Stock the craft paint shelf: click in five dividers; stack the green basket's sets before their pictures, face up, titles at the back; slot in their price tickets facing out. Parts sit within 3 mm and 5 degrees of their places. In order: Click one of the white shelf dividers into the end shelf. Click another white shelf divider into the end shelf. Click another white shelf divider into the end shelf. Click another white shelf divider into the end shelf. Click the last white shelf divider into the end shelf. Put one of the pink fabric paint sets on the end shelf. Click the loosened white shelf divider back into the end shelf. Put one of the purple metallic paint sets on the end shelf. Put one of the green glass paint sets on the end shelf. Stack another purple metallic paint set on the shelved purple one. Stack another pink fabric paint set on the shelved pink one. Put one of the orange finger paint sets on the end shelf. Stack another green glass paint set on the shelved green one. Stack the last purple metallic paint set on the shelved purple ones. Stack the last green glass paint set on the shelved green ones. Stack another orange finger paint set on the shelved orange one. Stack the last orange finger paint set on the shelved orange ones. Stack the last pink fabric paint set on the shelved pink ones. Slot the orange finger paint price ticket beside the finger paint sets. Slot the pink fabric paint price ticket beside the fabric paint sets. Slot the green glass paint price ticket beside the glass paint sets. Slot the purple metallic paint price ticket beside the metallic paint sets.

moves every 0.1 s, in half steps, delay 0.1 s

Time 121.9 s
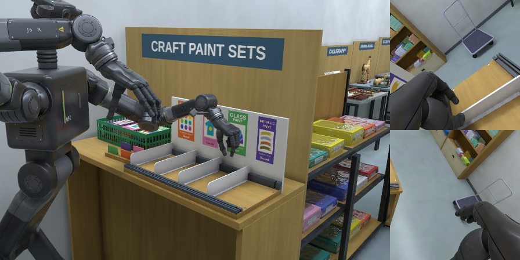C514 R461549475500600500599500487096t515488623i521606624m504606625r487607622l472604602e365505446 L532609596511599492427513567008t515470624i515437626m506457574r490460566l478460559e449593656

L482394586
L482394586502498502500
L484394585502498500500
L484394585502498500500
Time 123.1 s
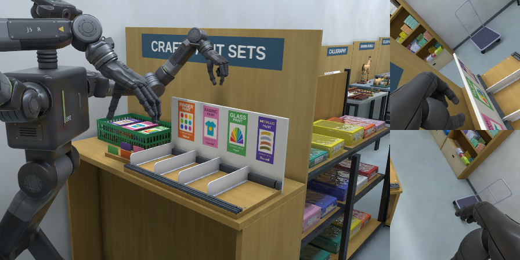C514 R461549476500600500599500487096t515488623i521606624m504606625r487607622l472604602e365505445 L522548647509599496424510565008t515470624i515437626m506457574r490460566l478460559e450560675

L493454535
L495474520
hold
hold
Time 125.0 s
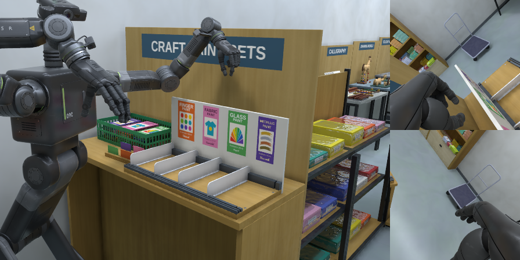C514 R440549478500600500595500467096t515488623i521606624m504606625r487607622l472604602e344505464 L535540640508599494438510578008t515470624i515437626m506457574r490460566l478460559e467552676

B493542428
B493539433
B494534441
B495528451
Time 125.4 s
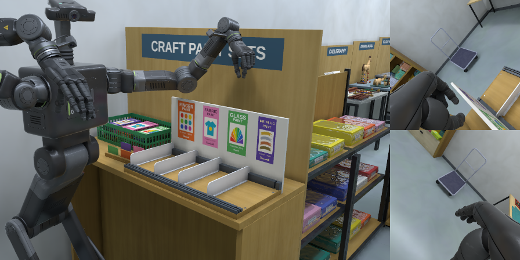C514 R420548485500600500586500448096t515488623i521606624m504606625r487607622l472604602e322505492 L546540624507599493456510589008t515470624i515437626m506457574r490460566l478460559e488551672

B496521464
B497512479
hold
hold
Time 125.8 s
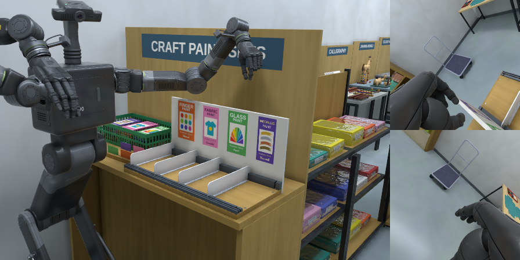C514 R412548490500600500580500441096t515488623i521606624m504606625r487607622l472604602e313506508 L550540616506599492465510593008t515470624i515437626m506457574r490460566l478460559e498551669

hold
hold
hold
hold
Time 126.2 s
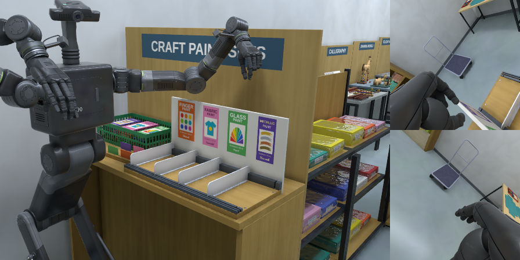C514 R411549488500600500581500441096t515488623i521606624m504606625r487607622l472604602e313505508 L549540614507600493465509593008t515470624i515437626m506457574r490460566l478460559e498551668

hold
hold
hold
L492502511502494500500
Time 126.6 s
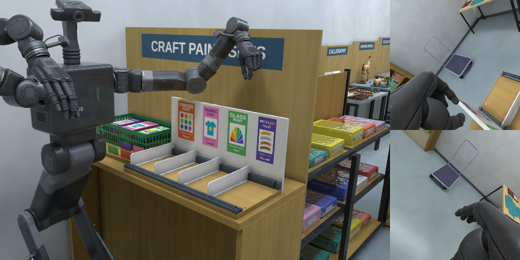C514 R411549489500600500581500441096t515488623i521606624m504606625r487607622l472604602e313505508 L550540615506599492464510593008t515470624i515437626m506457574r490460566l478460559e498551669

L486508526504484503500
L474516557508468503500e485518563
L463524580511454506500e473516591
L448534600513440510500e455508623
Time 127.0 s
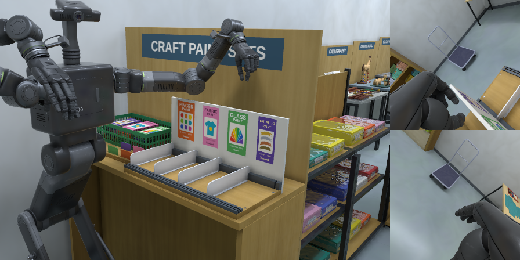C514 R412549488500600500581500441096t515488623i521606624m504606625r487607622l472604602e313506508 L547542622506600497451505587008t515470624i515437626m506457574r490460566l478460559e497554674

L435542606512432514500e442500627
L423548605512428516500e433498622
L416554598510426517500e424490613
L409554591507426519500
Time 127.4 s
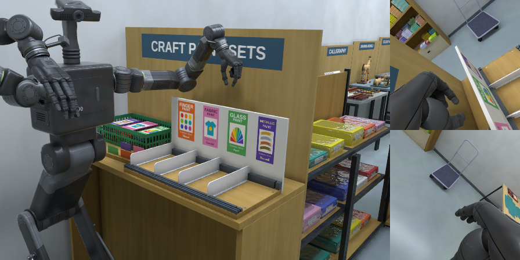C514 R411549489500600500581500441096t515488623i521606624m504606625r487607622l472604602e313505508 L533551643496600506417494555008t515470624i515437626m506457574r490460566l478460559e486555699

L407556588505426521500
L408554586503428521500
L411552587501428520500
L424538585497426522500
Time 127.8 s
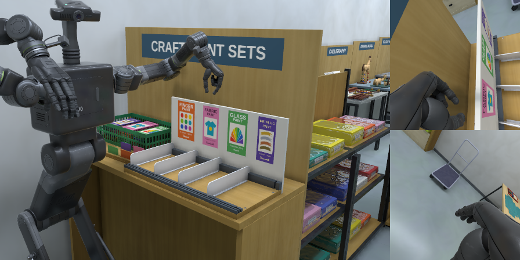C514 R411549489500600500581500441096t515488623i521606624m504606625r487607622l472604602e313505508 L514563661481598503402480508008t515470624i515437626m506457574r490460566l478460559e465545721

L442522583495426522500
L471500577493426519500
L494484574491426519500e455458506
L507474566490432517500e466450497
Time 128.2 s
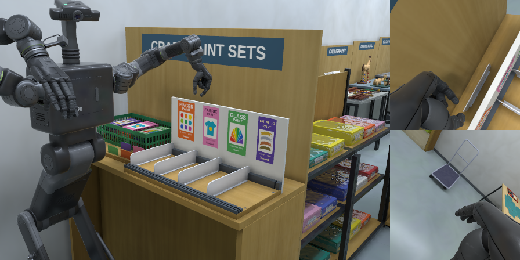C514 R411549489500600500581500441096t515488623i521606624m504606625r487607622l472604602e313505508 L503566677470594486414467461008t515470624i515437626m506457574r490460566l478460559e445533730

L511470554492444513500e473448492
L507476537495460509500e479456491
L505484523495474505500e485468492
L503492510498488502500
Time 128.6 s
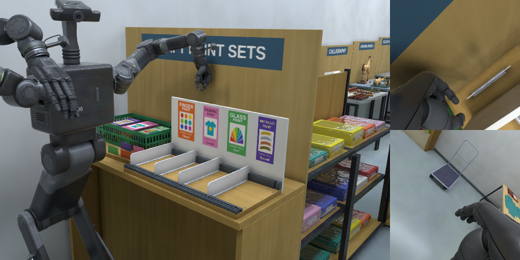C514 R411549489500600500581500441096t515488623i521606624m504606625r487607622l472604602e313505508 L505561687470590470436457436008t515470624i515437626m506457574r490460566l478460559e439523729

hold
hold
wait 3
L503498496
L503498494
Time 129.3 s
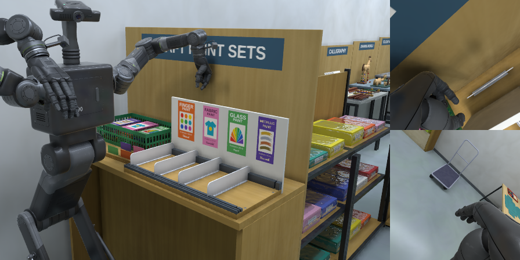C514 R411549489500600500581500441096t515488623i521606624m504606625r487607622l472604602e313505508 L505561688470590468438456434008t515470624i515437626m506457574r490460566l478460559e438521728

hold
L503500496
hold
hold
L497496492500506500500
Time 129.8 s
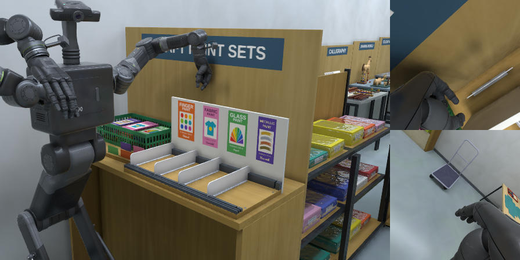C514 R411549489500600500581500441096t515488623i521606624m504606625r487607622l472604602e313505508 L505561688470590468438456434008t515470624i515437626m506457574r490460566l478460559e439522728

L491494481500516500500
L479490463500534500500
L469488449500550500500
L456484436502564502500e498490498
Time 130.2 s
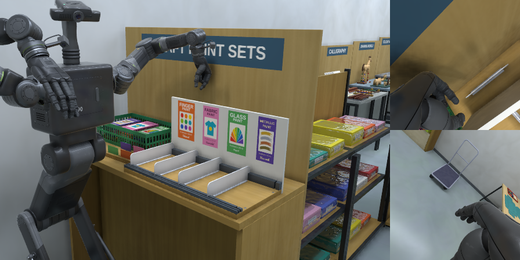C514 R411549489500600500581500441096t515488623i521606624m504606625r487607622l472604602e313505508 L503560685467590471431457442008t515470624i515437626m506457574r490460566l478460559e439522728

L451482429502572502500e503490496
L451480427500576502500
L459482434498576502500
L476482454500576502500e521504495
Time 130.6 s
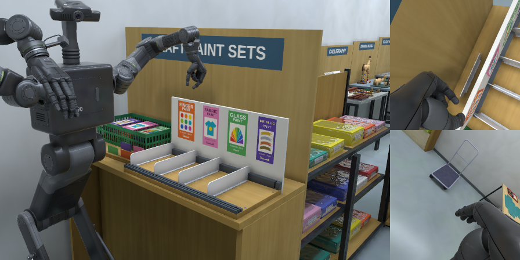C514 R411549489500600500581500441096t515488623i521606624m504606625r487607622l472604602e313505508 L493557672457590490413456479008t515470624i515437626m506457574r490460566l478460559e440522728

L497484475500576502500e521500493
L518484498500576502500e525510495
L533486513500576502500e525510495
L541486524500576500500e523508493
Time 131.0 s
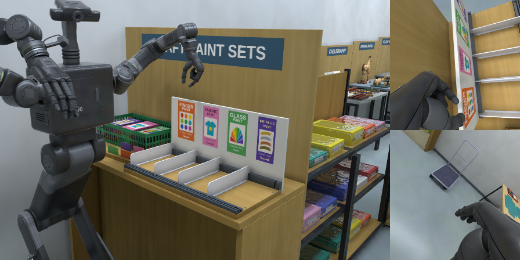C514 R411548489500600500581500441096t515488623i521606624m504606625r487607622l472604602e313505508 L491554667458590514414456526008t515470624i515437626m506457574r490460566l478460559e446524726

L545486526500576500500e519498491
L545486528500578500500e522498489
L543486528502578500500e520490487
L541486528502578500500e516484486
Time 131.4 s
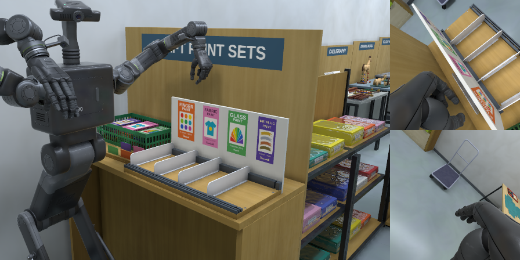C514 R411549489500600500581500441096t515488623i521606624m504606625r487607622l472604602e313505508 L500551674470589533439455565008t515470624i515437626m506457574r490460566l478460559e450524725

L540486530502578500500e514476484
L540488530500576502500e513472482
L539494525500576502500e513472480
L536512517500578500500e519486482
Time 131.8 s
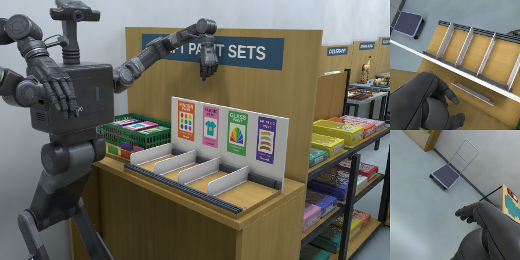C514 R411548489500600500581500441096t515488623i521606624m504606625r487607622l472604602e313505508 L509549680490589544481455587008t515470624i515437626m506457574r490460566l478460559e453520722

L531534506500578500500e525512491
L527566492498576500500e532542500
L523592483498574502500
L519612478498566500500
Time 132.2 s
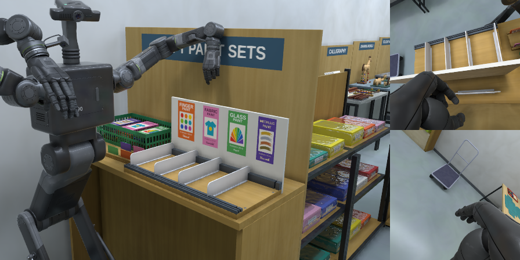C514 R411549489500600500581500441096t515488623i521606624m504606625r487607622l472604602e313505508 L516555682513589543527455585008t515470624i515437626m506457574r490460566l478460559e458521719

L515618478498556500500e521564507
L509624481498540500500e509540505
L504626488498524500500
L501628494
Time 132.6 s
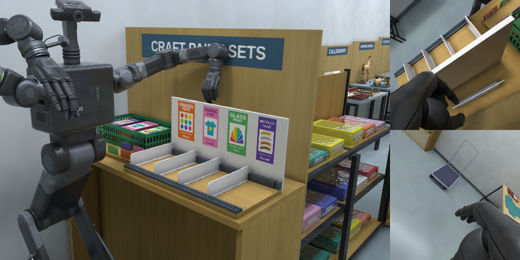C514 R411549489500600500581500441096t515488623i521606624m504606625r487607622l472604602e313505508 L520579678528590533558457569008t515470624i515437626m506457574r490460566l478460559e463533721

L501630496
L500632498500500500500
L500630498
L500620498
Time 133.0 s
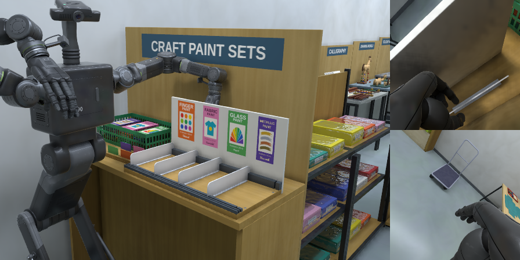C514 R411549489500600500581500441096t515488623i521606624m504606625r487607622l472604602e313505508 L520605678529590532561457566008t515470624i515437626m506457574r490460566l478460559e464538721

L500602498
L500574498
L500544498
L498520498
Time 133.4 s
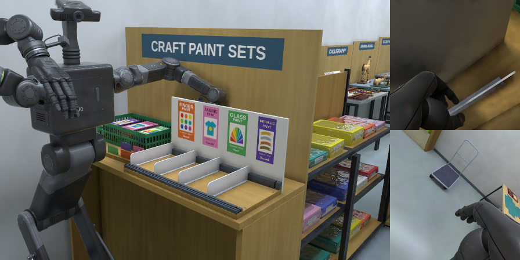C514 R411549489500600500581500441096t515488623i521606624m504606625r487607622l472604602e313505508 L520626677529590532561457566008t515470624i515437626m506457574r490460566l478460559e467545719

hold
hold
hold
hold
hold
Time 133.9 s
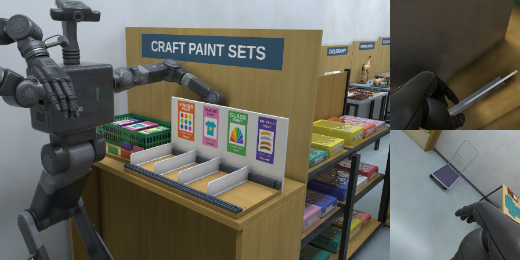C514 R411549489500600500581500441096t515488623i521606624m504606625r487607622l472604602e313505508 L520629677529590532561457567008t515470624i515437626m506457574r490460566l478460559e468546719

hold
L500496500
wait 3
L500504498
L500510500498502502500
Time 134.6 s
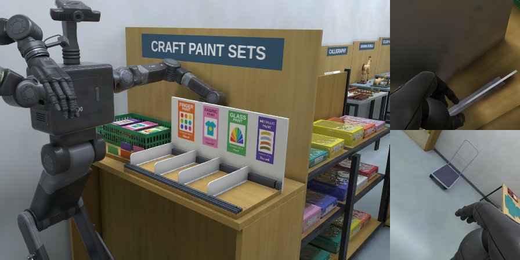C514 R411549489500600500581500441096t515488623i521606624m504606625r487607622l472604602e313505508 L520629678529590532561457567008t515470624i515437626m506457574r490460566l478460559e468546719

L500522500497502504500
L500530500495500503500
L498534500497500504500
L498534500
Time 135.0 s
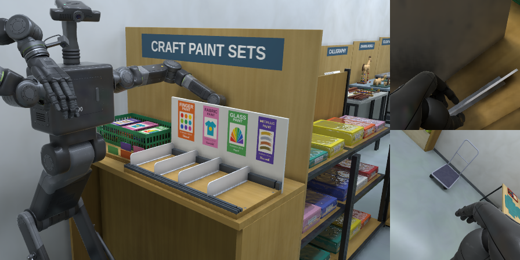C514 R411549489500600500581500441096t515488623i521606624m504606625r487607622l472604602e313505508 L520633678528591530562459567008t515470624i515437626m506457574r490460566l478460559e468548719

L500526498
L500518498
hold
hold
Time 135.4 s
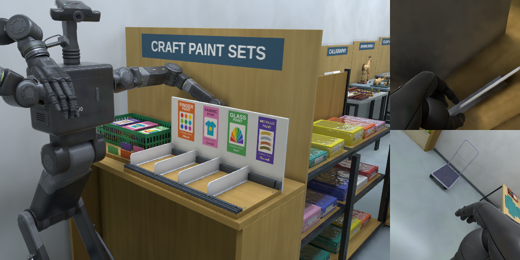C514 R411549489500600500581500441096t515488623i521606624m504606625r487607622l472604602e313505508 L519639678527592529563460567008t515470624i515437626m506457574r490460566l478460559e469552718

hold
Lt500497500i500503500
Lt500495500i500506500
hold
Lt500496500i501506500
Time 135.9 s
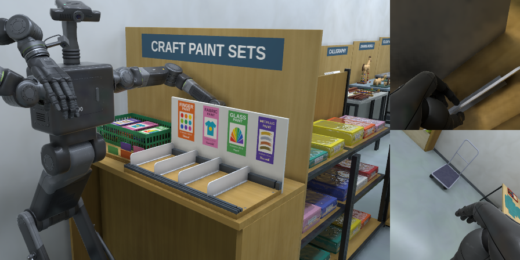C514 R411549489500600500581500441096t515488623i521606624m504606625r487607622l472604602e313505508 L519639678527592529563460567003t515467624i516440626m506457574r490460566l478460559e469552718

Lt500496500i501506500
L500498498t500496500i501506500
Lt500496500i500503500
Lt501492497i501509496m500500499r500500499
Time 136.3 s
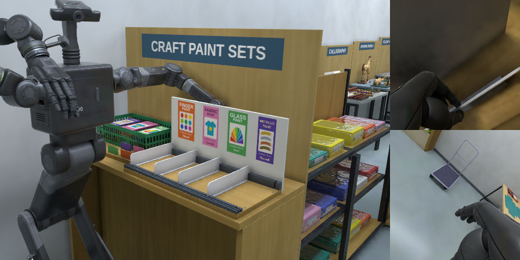C514 R411549489500600500581500441096t515488623i521606624m504606625r487607622l472604602e313505508 L519639678527592529563460567000t515464625i516445627m506457574r490460566l478460559e469552718

Lt502484494i503517493m500500497r500500497l501500498
Lt503478490i505524488
Li504522489m500500497r500500497l501500497
Li504523489m500500497r500500497
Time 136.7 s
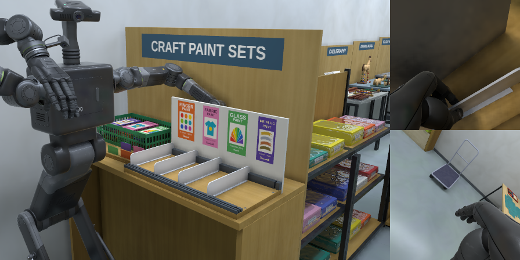C514 R411549489500600500581500441096t515488623i521606624m504606625r487607622l472604602e313505508 L519639678527592529563460567000t515460623i516447625m506457572r490460563l479460558e469552718

Lt502481492m500500497l500500498
Lm500500497r500500497l500500498
L499498496
L497494494m500500497r500499497l500499498
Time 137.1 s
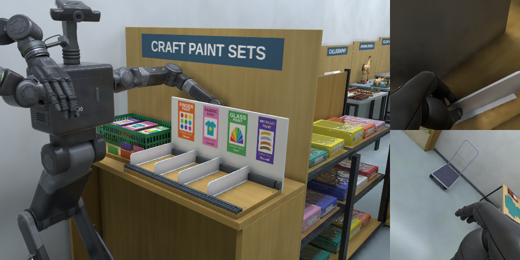C514 R411549489500600500581500441096t515488623i521606624m504606625r487607622l472604602e313505508 L519639678527592529563460567000t515460623i517447626m506456568r490460560l479460555e469552718

L493492491
L491484491t503482493m500500497r500499498l500499498
L489478488
L491472489m500499498r500499498l500499498
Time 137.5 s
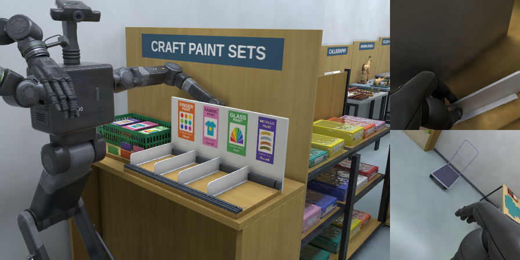C514 R411549489500600500581500441096t515488623i521606624m504606625r487607622l472604602e313505508 L518637677527592529563460567000t515460623i517447626m506456565r490459558l478459553e469551718

L493470491
L497478495
Lt503481492m500499499r499498499
hold
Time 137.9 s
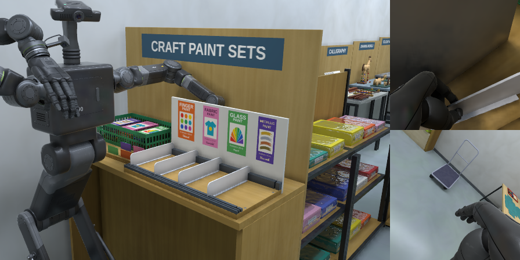C514 R411549489500600500581500441096t515488623i521606624m504606625r487607622l472604602e313505508 L517633676527592529562460567000t515460623i517447626m506455563r490458556l478458551e468548719

hold
L499484496500492500500
L499470494500484500500
L499450494500480500500
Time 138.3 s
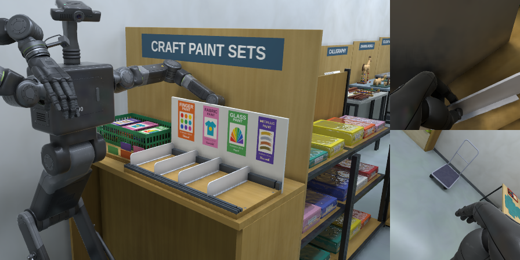C514 R411549489500600500581500441096t515488623i521606624m504606625r487607622l472604602e313505508 L517631676526592530560460569000t515460623i517447626m506455563r490457556l478458551e468547719

L499442496500482500500
L499456496500488500500
L500480498
L500496498
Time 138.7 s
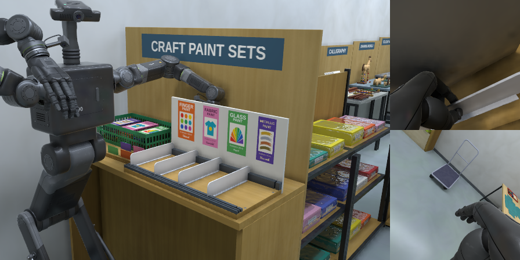C514 R411549489500600500581500441096t515488623i521606624m504606625r487607622l472604602e313505508 L517623675523592532553460575000t515460623i517447626m506455563r490457556l478458551e466542720

L500498498
hold
hold
Le497512504
Lt504482492
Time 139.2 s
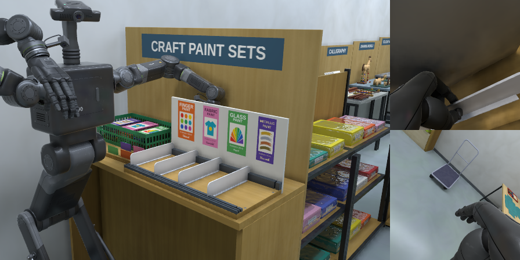C514 R411549489500600500581500441096t515488623i521606624m504606625r487607622l472604602e313505508 L517623675523592532553461575000t515460623i517447626m506455563r490457556l478458551e466542720

Le495514505
Le497514504
Le497518506
hold
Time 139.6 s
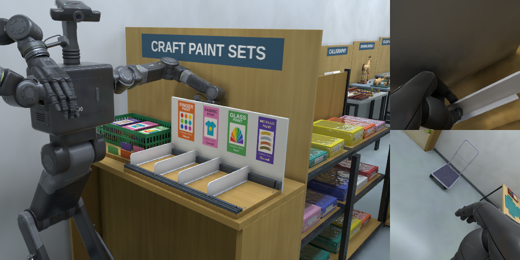C514 R411549489500600500581500441096t515488623i521606624m504606625r487607622l472604602e313506508 L517623675523592532553461575000t515460623i517447626m506455563r490457556l478458551e465545721

Le499512504
hold
Le497512504
hold
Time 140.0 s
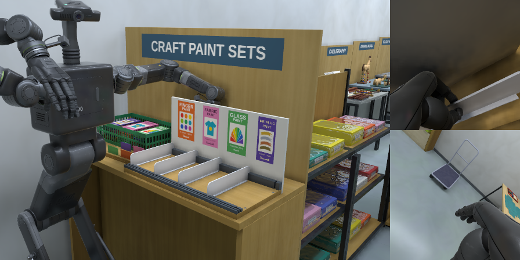C514 R411549489500600500581500441096t515488623i521606624m504606625r487607622l472604602e313505508 L517623675523592532553460575000t515460623i517447626m506455563r490457556l478458551e465547721

Re500502498 Le497512504
hold
Le499510504
hold
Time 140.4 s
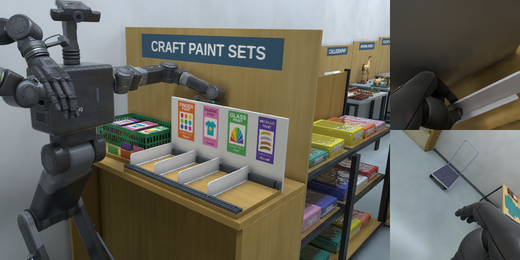C514 R411548489500600500581500441096t515488623i521606624m504606625r487607622l472604602e313506508 L517623675523592532553461575000t515460623i517447626m506455563r490457556l478458551e465549722

Le495508503
Re500500498 Le498512502
Re500494500
Re502494500 Le498514502
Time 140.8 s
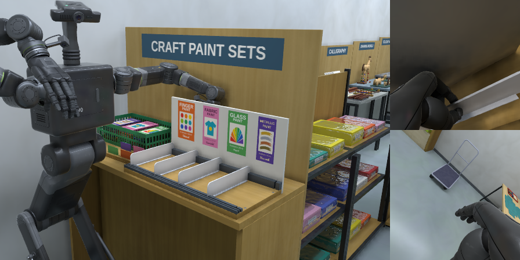C514 R411548489500600500581500441096t515488623i521606624m504606625r487607622l472604602e313506508 L517623675523592532553460575000t515460623i517447626m506455563r490457556l478458551e464551722

hold
hold
Re502500500 Lt505482493e498512502
hold
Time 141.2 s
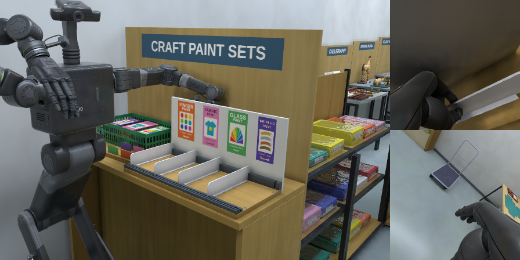C514 R411549489500600500581500441096t515488623i521606624m504606625r487607622l472604602e313506508 L517623675523592532553460575000t515460623i517447626m506455563r490457556l478458551e464552722

hold
hold
hold
L500484498
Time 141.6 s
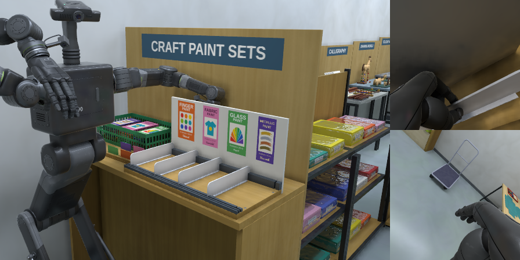C514 R411549489500600500581500441096t515488623i521606624m504606625r487607622l472604602e313506508 L517623675523592532553460575000t516460623i517447626m506455563r490457556l478458551e464554722

L500466498
L500438498
L500410498
L500384498
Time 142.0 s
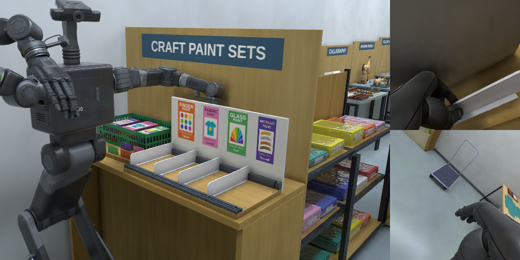C514 R411549489500600500581500441096t515488623i521606624m504606625r487607622l472604602e313506508 L517617675523592532553460575000t516460623i517447626m506455563r490457556l478458551e463554723

L501370496
L501364496
L501362496
L501364494502498500500
